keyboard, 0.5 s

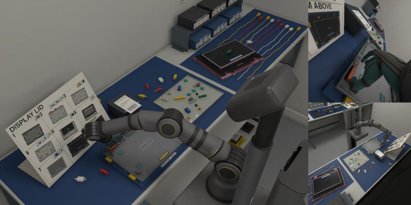R -176 1137 944, 0 100 0, 66 1 75, 34, tips 13 7 92, 13 70 92, 5 37 54. Base. Camera 1169, 0 68 73, 100 0 0

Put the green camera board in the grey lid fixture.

> d100 r8 w79 e7 x1 middle 0 -1 5
